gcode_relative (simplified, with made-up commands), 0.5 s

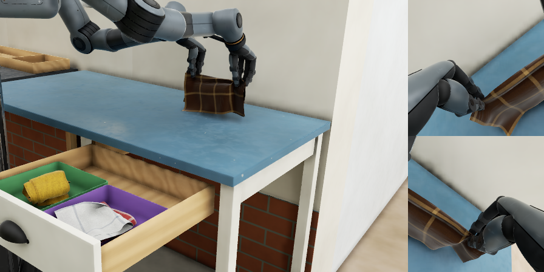R 671 -32 930, 1 1 -100, 79 61 1, 0, tips 16 37 124, 24 52 125, 6 52 127, -13 48 121. L 562 116 932, 0 1 -100, -79 -62 -1, 0, tips 17 -39 125, 24 -53 125, 6 -49 126, -13 -48 121. Base. Camera 170 -1361 1213, 27 91 -32, 96 -27 4

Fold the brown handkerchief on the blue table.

T1 G91 G1 X-1.2 Y-34.0 Z8.0 A0.0 B-0.3 C-0.1 S0.0
T2 G91 G1 X-0.4 Y-33.7 Z7.4 A0.2 B-0.5 C0.0 S0.0
